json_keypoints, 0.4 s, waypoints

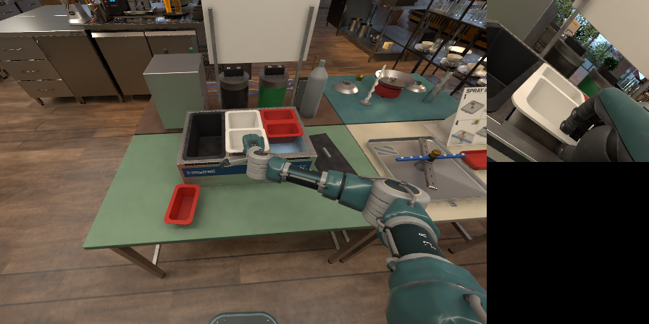R 669 -38 195, 46 0 -89, 89 7 45, 0, tips 16 39 124, 22 53 126, 4 54 125, -12 55 121, -26 53 109. Base. Head -2 49. Camera 134 -5 742, 66 -2 -75, -3 -100 0
{"arm": {"points": [614.0, -37.8, 301.4, 659.8, -38.6, 190.0, 677.5, -37.2, 199.1], "thumb": [15.5, 38.9, 124.3], "index": [22.3, 52.8, 125.6], "middle": [4.0, 54.2, 125.1], "ring": [-12.2, 55.0, 121.4], "little": [-26.4, 52.8, 109.2]}, "base": [0.0, 0.0, 0.000], "head": [-0.029, 0.850]}

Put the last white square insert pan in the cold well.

{"arm": {"points": [614.3, -37.6, 296.2, 659.0, -38.3, 184.4, 676.8, -36.8, 193.3], "thumb": [16.5, 43.0, 123.2], "index": [21.3, 48.9, 124.6], "middle": [4.0, 53.2, 125.1], "ring": [-12.2, 54.1, 121.4], "little": [-25.9, 52.1, 109.0]}}
